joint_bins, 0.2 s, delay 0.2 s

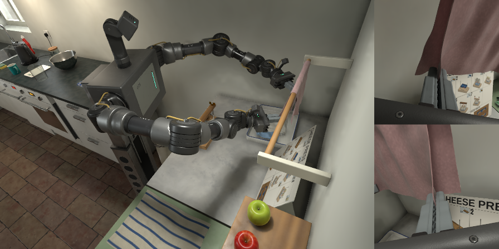R joints 97 16 -123 92 14 -53 -68, 745 -16 360, 93 35 -11, 35 -93 -8, 2. L joints 89 34 -117 61 22 21 -75, 807 192 362, 64 -76 -12, -75 -65 8, 2. Torso joints 815. Base. Camera 667 -805 1026, -31 68 -66, 95 29 -14

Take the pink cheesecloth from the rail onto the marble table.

129 130 131 131 122 127 131 1 130 130 127 133 126 126 129 10 128 128 128 128
